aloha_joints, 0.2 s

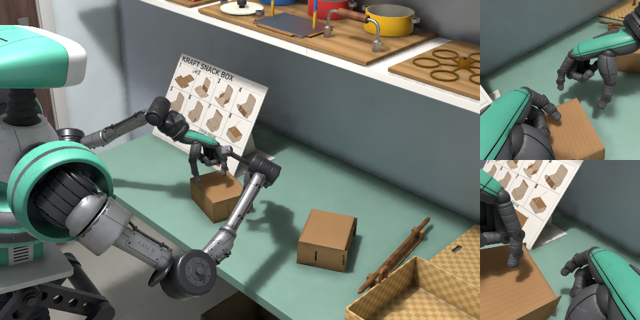R joints 47 30 -30 90 70 -64 -1, 588 -77 90, -8 43 -90, 82 54 18, 52, tips 15 2 124, 14 93 125, 6 43 74, -10 41 66, -21 39 60. L joints 49 25 -42 114 35 -83 54, 515 -7 122, -4 -37 -93, -99 13 0, 39, tips 15 -10 124, 15 -84 126, 7 -43 74, -10 -40 66, -21 -39 59. Torso joints 219. Base. Camera -253 -1244 984, 50 71 -49, 82 -57 0
[0.862, 0.429, -0.731, 1.981, 0.616, -1.441, 0.948, 0.40, 0.015, -0.010, 0.124, 0.015, -0.084, 0.126, 0.007, -0.043, 0.074, -0.010, -0.040, 0.066, -0.021, -0.039, 0.059, 0.826, 0.520, -0.516, 1.573, 1.214, -1.124, -0.020, 0.54, 0.015, 0.002, 0.124, 0.014, 0.093, 0.125, 0.006, 0.043, 0.074, -0.010, 0.041, 0.066, -0.021, 0.039, 0.060, 0.219, 0.000, 0.000, 0.000]

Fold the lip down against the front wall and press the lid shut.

[0.765, 0.630, -0.639, 2.113, 0.701, -1.276, 0.809, 0.64, 0.015, 0.008, 0.124, 0.015, -0.101, 0.126, 0.007, -0.043, 0.074, -0.010, -0.040, 0.066, -0.021, -0.039, 0.059, 0.691, 0.653, -0.438, 1.830, 1.134, -1.075, 0.149, 0.72, 0.016, -0.012, 0.123, 0.015, 0.106, 0.124, 0.006, 0.043, 0.075, -0.010, 0.041, 0.066, -0.021, 0.039, 0.060, 0.219, 0.000, 0.000, 0.000]
